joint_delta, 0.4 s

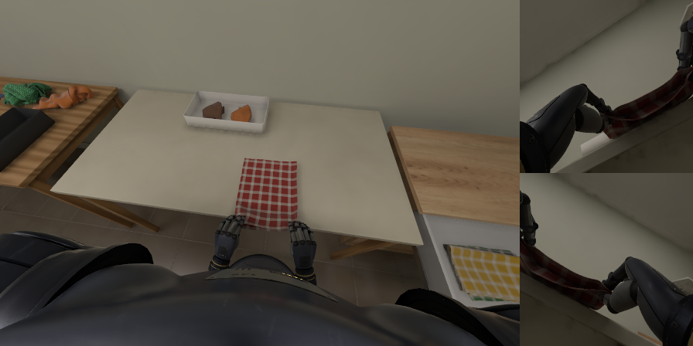R joints -33 12 -29 87 13 65 -18, 302 -81 843, 95 25 -20, 20 5 98, 0, tips 16 33 123, 21 47 124, 4 47 126, -13 47 122, -27 49 109. L joints -17 30 -60 88 -133 -80 139, 296 103 842, 96 -20 -21, -21 5 -98, 0, tips 16 -39 125, 22 -52 126, 8 -51 126, -13 -47 122, -27 -49 109. Torso joints 766. Base. Head 8 58. Camera 118 10 1463, 53 7 -85, 14 -99 0

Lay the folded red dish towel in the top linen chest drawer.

R484507512565514418489500t504537482i496480489m501488493r500500500l500500500 L493522513566539563467500t505458476i497526487m496512493r500500500l500499500 B500500500 E500500
